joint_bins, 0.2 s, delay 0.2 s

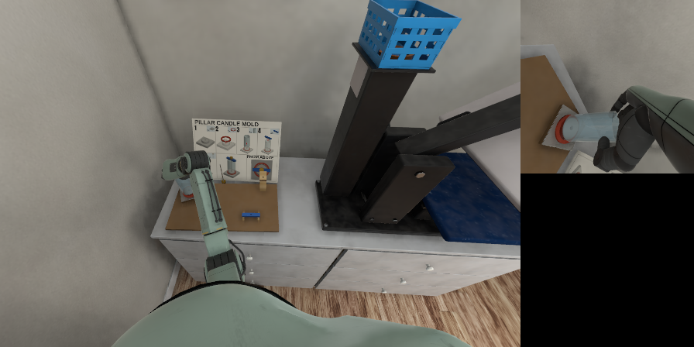R joints 6 27 92 26 -77 -79, 768 8 142, 52 -23 -82, 41 91 0, 30, tips 22 26 130, 20 97 140, 8 54 75, -14 52 67. Torso joints 597. Base. Camera 100 -35 815, 59 -29 -75, -44 -90 0

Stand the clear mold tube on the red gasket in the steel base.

131 126 126 136 134 124 33 128 128 128 128 128 128 128 128 128 128 128 128 128 128 128 128
